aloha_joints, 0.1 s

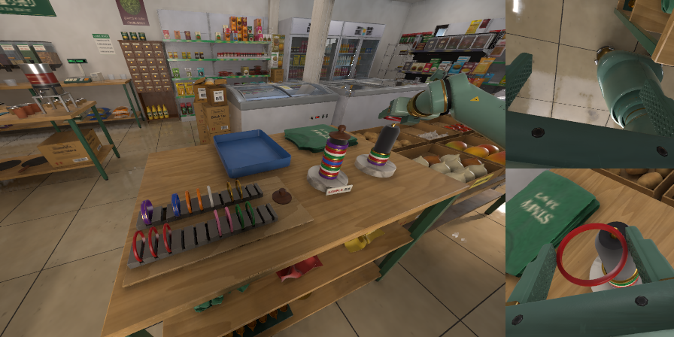R joints 117 80 -85 73 -140 62 20, 616 -709 238, 71 -49 -50, -59 -81 -5, 70. L joints 168 68 -129 109 164 -130 84, 433 378 230, -1 0 -100, 0 -100 0, 110. Torso joints 189. Base. Head -20 34. Camera 219 -30 420, 78 -28 -56, -34 -94 0
[2.940, 1.190, -2.245, 1.906, 2.858, -2.273, 1.463, 1.00, 2.043, 1.398, -1.485, 1.281, -2.439, 1.090, 0.350, 0.64, 0.189, 0.000, 0.000, 0.000, -0.343, 0.591]

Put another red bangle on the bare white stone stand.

[2.937, 1.191, -2.245, 1.907, 2.855, -2.272, 1.462, 1.00, 2.060, 1.373, -1.590, 1.144, -2.336, 0.860, 0.332, 0.55, 0.190, 0.000, 0.000, 0.000, -0.343, 0.591]
